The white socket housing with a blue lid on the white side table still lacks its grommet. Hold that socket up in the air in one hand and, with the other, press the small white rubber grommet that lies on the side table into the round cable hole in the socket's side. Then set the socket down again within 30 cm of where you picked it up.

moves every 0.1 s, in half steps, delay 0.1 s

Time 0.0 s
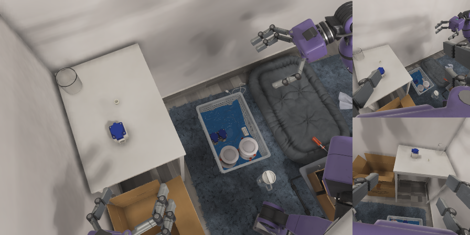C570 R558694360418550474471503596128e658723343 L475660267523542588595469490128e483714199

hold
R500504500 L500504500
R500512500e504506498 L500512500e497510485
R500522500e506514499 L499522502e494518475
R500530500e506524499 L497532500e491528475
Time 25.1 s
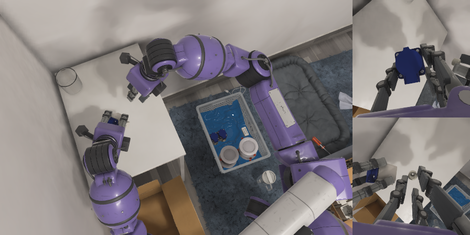C570 R462717348453588499560533573016e558710368 L443731329493576564520438576051e470741231

R525454449494514531500 L500480497511474476500e503514505
R521458445494514531500 L500480497510474477500
R516466441494514531500 L501482498510474477500
R509472441495514529500 L500482497510474477500
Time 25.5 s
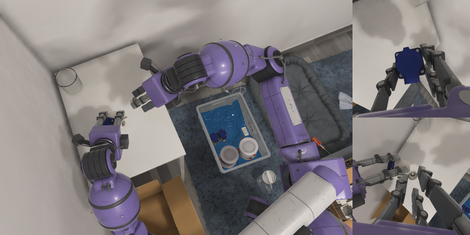C570 R466708336433575502558550564016e567710371 L443727328492572569493431572051e470743232

R501484447494510523500 L500482497510474477500
R491496460495508519500 L500482497510474477500
R483508476497504513500 L500482497511474476500
R480514487498502506500 L500482497510476477500
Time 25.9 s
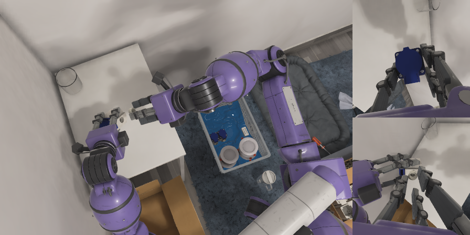C570 R465706327423564505554560559016e567711371 L443723328491568573467429562051e471745232

R481514495 L500484497509478479500
R487510500 L501486498508482483500
L501490498506486489500
L500494500503492492500
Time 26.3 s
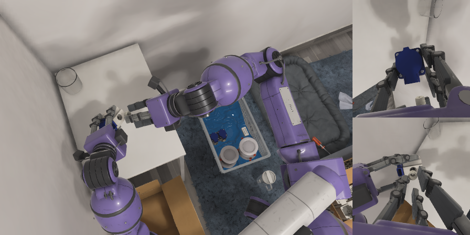C570 R462709327423564505554561558016e565712371 L443720327488565576450431551051e471746233

R500500500 L500498500501496496500
hold
hold
hold
R493504502
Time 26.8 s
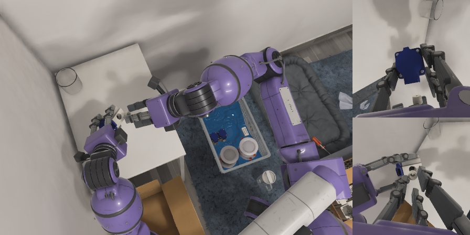C570 R462709327423563505554561558016e565712371 L443719327488564576447431550051e471746233

R485512503
R478516503
R476516501
R482514501
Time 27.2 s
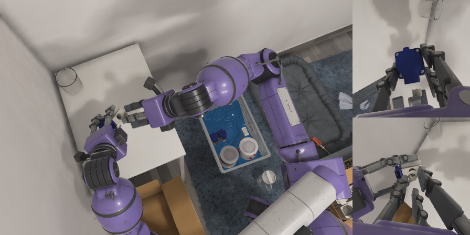C570 R458712327423564505554561558016e563714370 L443719327488565576447432550051e471746233

R489512501
R493508502
R494506501
R493504499
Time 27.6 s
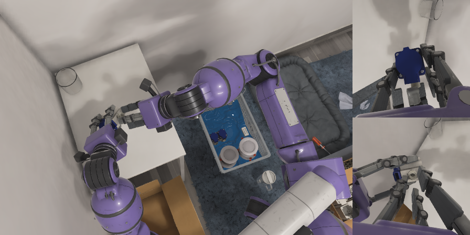C570 R456714327423563505554561558016e562715370 L443719327488564576447431550051e471746233

R492506501
R492506501
R492508501 L503498500
R489508501
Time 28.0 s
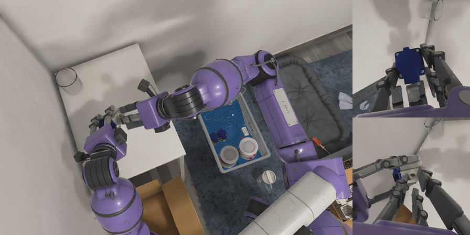C570 R454715327423563505554561558016e561715370 L442720327488565575447432550051e471746233

R489510501
R489512501
R489512501501500498500
R489512501 L507492501
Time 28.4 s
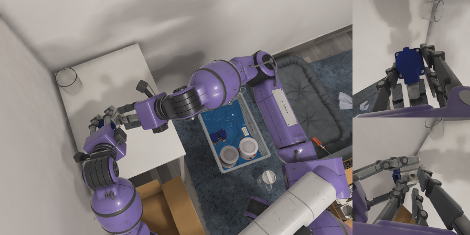C570 R453716328423563506554561559016e560716370 L442720327487565575447432550051e471746233

R486514502
hold
hold
L513488500503504500500
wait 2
R499506502
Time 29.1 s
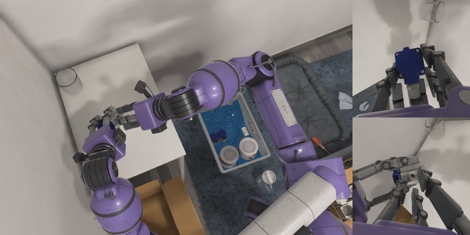C570 R452716327423563505554560559016e559716370 L441721327487565575446432550051e471746233

R504500501
R507496501
R508496499 L507492501
R507496501
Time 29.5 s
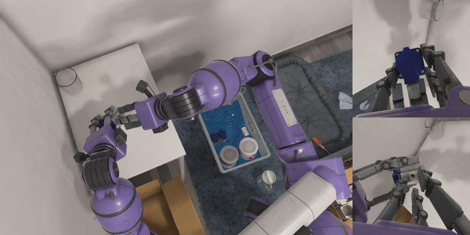C570 R454715328423563506554560559016e560716370 L442720327488565575447432550051e471746233

R506496499500500500500 L500496500
hold
hold
R503500500
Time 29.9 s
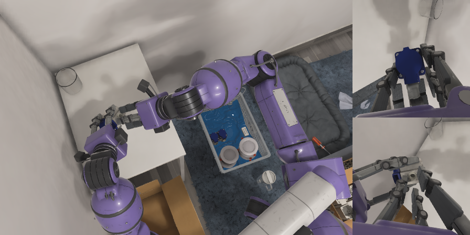C570 R454714328423563506554560559016e560715370 L443719327489564576448431551051e471746233

hold
R503500500500500500510
R503500500500500500509
hold
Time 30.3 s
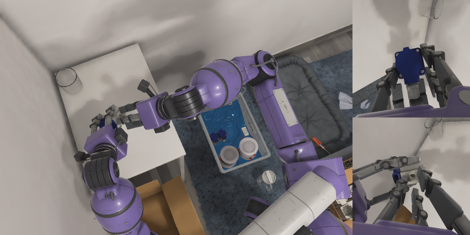C570 R454714327423563506554561559016e561716370 L443719327489564576448431551051e471746233

hold
hold
R506494499
R511490499
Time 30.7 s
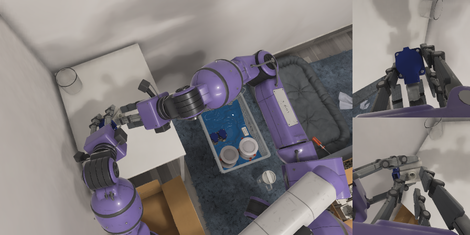C570 R455714327423563506554560559025e561715370 L443719327489564576447431550051e471746233

R520482498
R527478498
R524480499
R516486500
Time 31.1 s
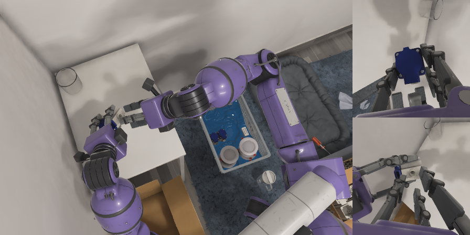C570 R460710327423563506554561559025e564713371 L443719327489564576447431550051e471746233

hold
hold
R500500500
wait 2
R507496501 L500502500499502502500
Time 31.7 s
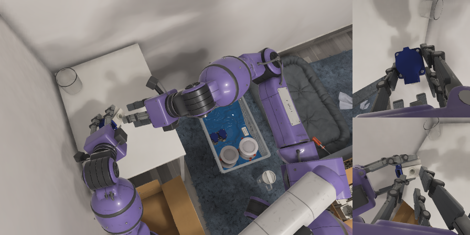C570 R461709327423563506554560559025e564713371 L443719327488564576447431550051e471746233

R513492503 L500506500496506505500
R521490512 L499510502494510511500
R525490523 L497514500490514515500
R528492529 L496518502488520519500
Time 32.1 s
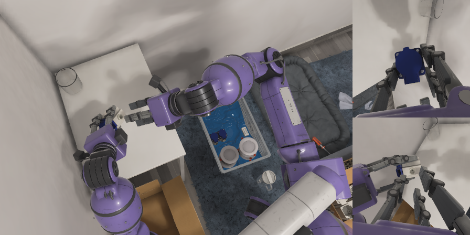C570 R464708329423563506554560559025e569712372 L442721327489566574454431556051e471745233

R525496533500502500500 L496522502487522523500
R519500528 L496522502486522524500
R510502520 L496522502486524524500
R504502511 L496522502487524523500
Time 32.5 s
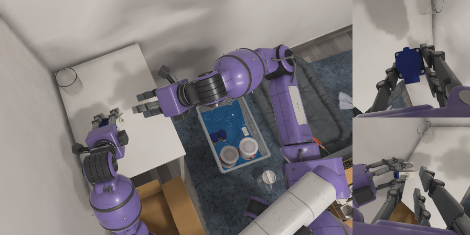C570 R469707336423563506554561558025e576712373 L441726328489573568480432570051e470743232

L496524502487522523500
L497522500485522522500
L497522500484524523500
L496522502486524524500
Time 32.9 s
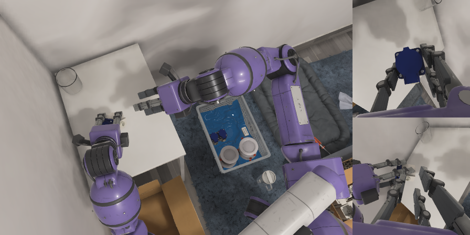C570 R469707336423563506554561558025e577712373 L441731328488577562502437578051e470741232

L496522502487522523500
L496522502487522523500
L496522502486522524500
L496522502484524523500
